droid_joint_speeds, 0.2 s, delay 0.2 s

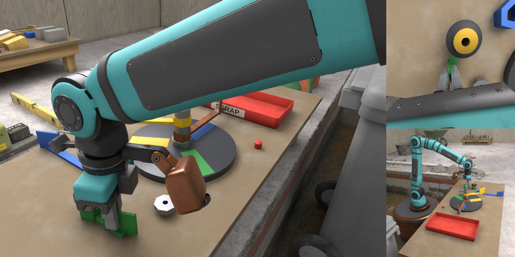R joints -11 5 112 0 63 160, 659 121 234, 0 0 -100, 52 -86 0, 6. Base. Camera 346 300 618, 55 -67 -50, -76 -65 3

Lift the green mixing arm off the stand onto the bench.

[0.00, 0.02, 0.00, 0.01, 0.02, 0.00, 0.62, 0.000, 0.000, 0.00]
